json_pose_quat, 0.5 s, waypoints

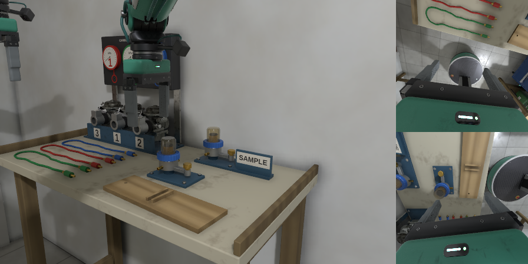R 648 -170 169, -1 0 -100, -99 -12 1, 110. L 511 156 253, -1 -1 -100, 0 -100 1, 110. Camera 139 -613 296, 82 51 -24, 53 -85 0
{"right": {"position": [0.648, -0.170, 0.169], "rotation": [0.002, 0.748, -0.664, -0.003], "gripper": 0.110}, "left": {"position": [0.511, 0.156, 0.253], "rotation": [0.003, 1.000, 0.000, -0.004], "gripper": 0.110}}

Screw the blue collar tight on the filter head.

{"done": true}
